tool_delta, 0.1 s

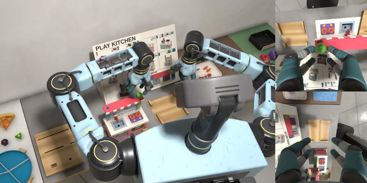R 252 889 731, 0 100 -1, 46 -1 -89, 51, tips 19 -34 130, 19 34 131, -19 34 131, -19 -34 131. L 68 922 696, 0 100 0, -93 0 -37, 31, tips 19 24 131, 19 -24 131, -19 -24 131, -19 24 131. Base. Camera 1109, 6 80 60, 100 -7 0

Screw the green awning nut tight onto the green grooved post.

R500500500500500500501t500500500i500501500m500501500r500499500 L504511500500500429499t500500500i500501500m500500500r500500500 B500500500
